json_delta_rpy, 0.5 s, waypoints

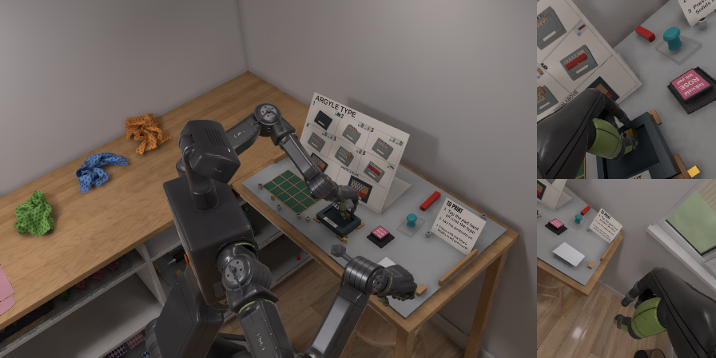R 336 -403 317, 0 0 -100, 97 25 0, 6, tips 15 32 125, 15 62 126, 6 44 74, -10 40 66, -21 39 59. L 501 102 56, 0 -1 -100, -95 -31 0, 6, tips 15 -32 125, 15 -62 126, 6 -43 73, -10 -41 63, -22 -39 58. Base. Camera -121 -1043 1438, 22 70 -67, 92 -39 -11

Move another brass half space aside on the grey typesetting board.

{"right": {"position": {"x": 0.0, "y": 0.1, "z": 0.0}, "thumb": {"thumb_x": -0.1, "thumb_y": -0.4, "thumb_z": -0.1}, "index": {"index_x": -0.4, "index_y": 0.0, "index_z": 0.0}, "middle": {"middle_x": -0.1, "middle_y": 0.2, "middle_z": -0.4}, "ring": {"ring_x": 0.0, "ring_y": -0.1, "ring_z": 0.0}, "little": {"little_x": 0.2, "little_y": 0.1, "little_z": 0.0}}, "left": {"position": {"x": 29.0, "y": 53.3, "z": 80.0}, "rotation": {"roll": -3.4, "pitch": 9.8, "yaw": 31.8}, "grip": 0.14, "thumb": {"thumb_x": 0.0, "thumb_y": 5.0, "thumb_z": 0.0}, "index": {"index_x": -1.0, "index_y": -5.0, "index_z": 0.0}, "middle": {"middle_x": -0.1, "middle_y": -1.1, "middle_z": 1.0}, "ring": {"ring_x": 0.0, "ring_y": 1.1, "ring_z": 2.4}, "little": {"little_x": 0.3, "little_y": 0.1, "little_z": 0.3}}}
